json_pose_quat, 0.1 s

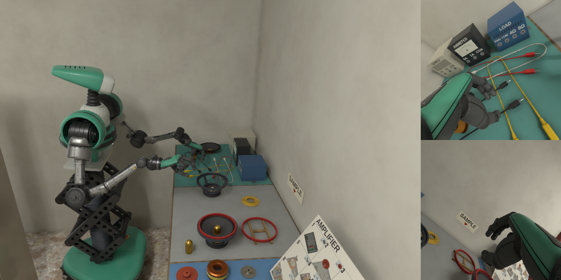R 535 -321 236, 76 -17 -63, 65 7 76, 29, tips 15 25 124, 23 68 125, 6 69 126, -10 40 66, -21 39 59. L 592 118 73, 6 -4 -100, -95 -30 -5, 29, tips 15 -25 125, 24 -69 125, 7 -69 125, -10 -40 66, -21 -39 60. Base. Camera 525 -1496 886, 8 92 -38, 100 -8 2
{"right": {"position": [0.535, -0.321, 0.236], "rotation": [0.361, 0.642, 0.636, 0.232], "gripper": 0.029, "thumb": [0.015, 0.025, 0.124], "index": [0.023, 0.068, 0.125], "middle": [0.006, 0.069, 0.126], "ring": [-0.010, 0.040, 0.066], "little": [-0.021, 0.039, 0.059]}, "left": {"position": [0.592, 0.118, 0.073], "rotation": [0.004, -0.805, 0.592, -0.037], "gripper": 0.029, "thumb": [0.015, -0.025, 0.125], "index": [0.024, -0.069, 0.125], "middle": [0.007, -0.069, 0.125], "ring": [-0.010, -0.040, 0.066], "little": [-0.021, -0.039, 0.060]}, "base": [0.000, 0.000, 0.000]}

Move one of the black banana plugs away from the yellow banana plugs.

{"right": {"position": [0.534, -0.321, 0.237], "index": [0.023, 0.069, 0.125], "little": [-0.021, 0.039, 0.060]}, "left": {"position": [0.592, 0.117, 0.073], "rotation": [0.002, -0.804, 0.593, -0.039], "thumb": [0.015, -0.025, 0.124], "ring": [-0.010, -0.041, 0.066], "little": [-0.021, -0.039, 0.059]}}
